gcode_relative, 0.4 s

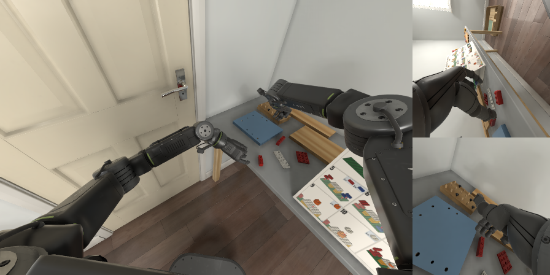R 720 -242 892, 9 8 -99, 63 -78 0, 0, tips 62 72 57, 17 48 105, 3 48 105, -11 49 102, -16 29 51. L 507 -88 853, 47 -54 -69, 72 69 -5, 39, tips 13 -1 105, 18 -77 105, 5 -29 64, -7 -28 56, -17 -29 51. Base. Camera 133 9 1343, 68 8 -73, 12 -99 0

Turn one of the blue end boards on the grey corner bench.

T1 G91 G1 X0.5 Y-0.2 Z-0.4
T2 G91 G1 X0.4 Y-0.2 Z-0.3 A0.0 B0.0 C0.0 S38.8
M100 (base) 85.6 -18.7 0.1
